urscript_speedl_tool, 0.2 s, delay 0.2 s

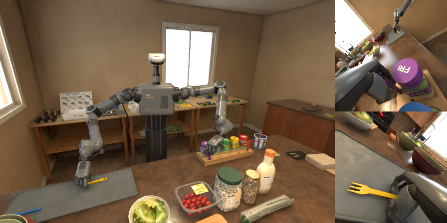R -451 699 744, 1 100 -1, 8 -1 -100, 2, tips 18 33 106, 25 60 107, 6 44 68, -13 41 60. L 299 618 951, -7 100 -6, 79 9 61, 4, tips 16 -31 124, 25 -59 125, 6 -45 64, -14 -43 57. Base. Camera 701, 0 32 95, 100 -1 0

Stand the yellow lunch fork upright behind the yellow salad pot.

speedl(in_tool([0.000, 0.000, 0.000, 0.00, 0.00, 0.00]), a=5) # right
rq_move(254) # right
set_thumb([0.000, 0.006, 0.000]) # right
set_index([0.000, -0.005, 0.000]) # right
set_middle([0.000, 0.005, -0.004]) # right
set_ring([0.000, 0.005, -0.004]) # right
speedl(in_tool([0.000, 0.000, 0.000, 0.00, 0.00, 0.00]), a=5) # left
rq_move(201) # left
set_thumb([0.000, 0.000, 0.000]) # left
set_index([0.000, -0.006, 0.000]) # left
set_middle([0.000, -0.001, 0.018]) # left
set_ring([0.001, 0.005, 0.013]) # left
set_base([0.000, 0.000, 0.00])
